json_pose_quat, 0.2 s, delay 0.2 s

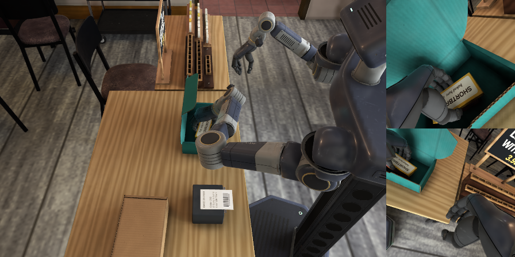R 396 -382 975, -27 9 -96, 95 16 -26, 24, tips 15 27 124, 21 66 125, 4 66 126, -13 67 122, -28 69 109. L 491 -110 853, 0 0 -100, -100 -7 0, 50, tips 15 -12 124, 21 -77 125, 4 -78 125, -12 -77 121, -28 -74 109. Base. Camera 240 713 1843, 22 -61 -76, -94 -35 0
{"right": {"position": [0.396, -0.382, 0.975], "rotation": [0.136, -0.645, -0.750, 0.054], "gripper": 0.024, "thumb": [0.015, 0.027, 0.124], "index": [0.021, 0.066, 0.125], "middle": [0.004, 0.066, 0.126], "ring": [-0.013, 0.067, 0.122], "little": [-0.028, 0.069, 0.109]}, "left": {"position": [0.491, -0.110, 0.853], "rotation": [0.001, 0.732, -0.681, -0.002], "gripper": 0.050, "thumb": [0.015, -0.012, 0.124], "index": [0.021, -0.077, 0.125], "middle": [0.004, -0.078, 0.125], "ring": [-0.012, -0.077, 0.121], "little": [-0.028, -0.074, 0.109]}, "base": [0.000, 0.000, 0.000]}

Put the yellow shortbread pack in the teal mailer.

{"right": {"middle": [0.004, 0.066, 0.125], "little": [-0.027, 0.069, 0.109]}, "left": {"position": [0.492, -0.110, 0.849], "rotation": [0.001, 0.732, -0.681, -0.001], "thumb": [0.015, -0.012, 0.125], "index": [0.021, -0.079, 0.126], "middle": [0.004, -0.079, 0.125], "ring": [-0.012, -0.078, 0.121], "little": [-0.028, -0.075, 0.109]}}
